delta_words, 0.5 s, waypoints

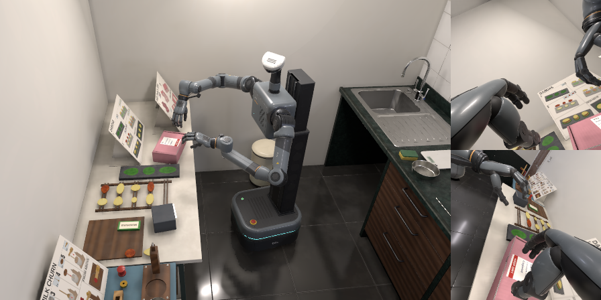R -234 1276 1921, 0 100 0, -35 0 -94, 58, tips 17 10 123, 27 84 125, 6 84 124, -16 84 121. L -177 1266 1698, -80 58 16, 59 80 6, 57, tips 17 -10 124, 27 -83 124, 6 -84 125, -16 -83 121. Base. Camera 1475, 2 61 79, 100 -3 0

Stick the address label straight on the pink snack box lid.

done
